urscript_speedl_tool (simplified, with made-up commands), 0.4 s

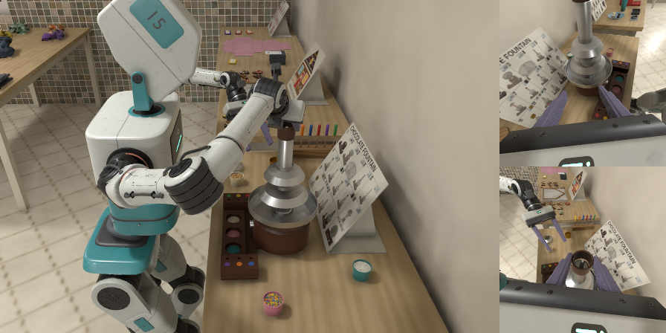R 105 494 1053, 24 64 73, 95 0 -31, 51. L 33 655 1242, 39 65 -66, -86 0 -51, 78. Base. Camera 910, 0 51 86, 100 0 0

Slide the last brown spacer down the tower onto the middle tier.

right: speedl(in_tool([-0.067, 0.000, 0.056, 0.00, 0.00, 0.00]), a=5)
right: rq_move(173)
left: speedl(in_tool([0.000, 0.000, 0.000, 0.00, 0.00, 0.00]), a=5)
left: rq_move(100)
set_base([0.000, 0.000, 0.000])
